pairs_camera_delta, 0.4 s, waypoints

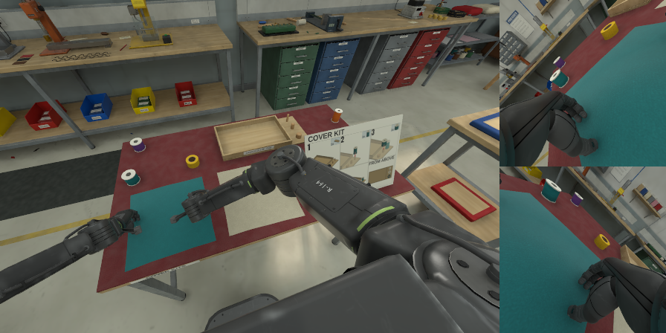R -199 160 732, -1 62 78, -32 -74 59, 37, tips 13 15 105, 18 64 105, 3 64 105, -10 64 102, -23 66 92. L -419 216 684, -1 62 78, 33 74 -58, 37, tips 13 -15 105, 18 -64 105, 3 -65 105, -10 -65 102, -23 -66 92. Base. Head -18 50. Camera 680, 0 -64 -77

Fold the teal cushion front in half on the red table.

R: position x=+1 y=+5 z=+6 grip=+1 thumb thumb_x=+0 thumb_y=+0 thumb_z=+0 index index_x=+0 index_y=+1 index_z=+0 middle middle_x=+0 middle_y=+0 middle_z=+0 ring ring_x=+0 ring_y=+0 ring_z=+0 little little_x=+0 little_y=+0 little_z=+0 | L: position x=+0 y=+6 z=+7 grip=+1 thumb thumb_x=+0 thumb_y=+0 thumb_z=+0 index index_x=+0 index_y=-1 index_z=+0 middle middle_x=+0 middle_y=+0 middle_z=+0 ring ring_x=+0 ring_y=+0 ring_z=+0 little little_x=+0 little_y=+0 little_z=+0 | base forward=+0 left=+0 turn_left=+0.0 | head pan=+0.1 tilt=+0.1
